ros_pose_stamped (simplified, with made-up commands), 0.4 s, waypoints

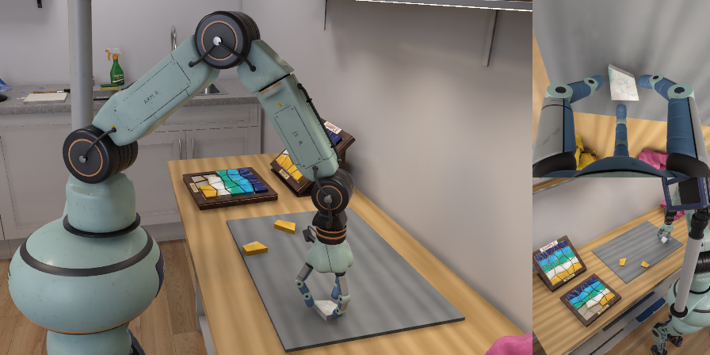R 421 -263 38, 1 -1 -100, 94 -34 1, 55, tips 0 -35 146, 31 18 146, -30 18 147. Base. Camera 49 -1074 654, 26 90 -36, 96 -27 1
pose: {position: {x: 0.4211, y: -0.2631, z: 0.0379}, orientation: {x: 0.820, y: 0.573, z: 0.001, w: 0.007}}
gripper: {position: 0.0547}
thumb: {thumb_x: 0.0000, thumb_y: -0.0354, thumb_z: 0.1465}
index: {index_x: 0.0307, index_y: 0.0180, index_z: 0.1464}
middle: {middle_x: -0.0304, middle_y: 0.0177, middle_z: 0.1466}
base: {forward: 0.0000, left: 0.0000, turn_left: 0.000}

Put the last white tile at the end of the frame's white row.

pose: {position: {x: 0.4221, y: -0.2635, z: 0.0271}, orientation: {x: 0.820, y: 0.572, z: 0.002, w: 0.008}}
gripper: {position: 0.0293}
thumb: {thumb_x: 0.0000, thumb_y: -0.0261, thumb_z: 0.1464}
index: {index_x: 0.0238, index_y: 0.0139, index_z: 0.1464}
middle: {middle_x: -0.0240, middle_y: 0.0141, middle_z: 0.1467}
base: {forward: -0.0002, left: -0.0002, turn_left: 0.000}
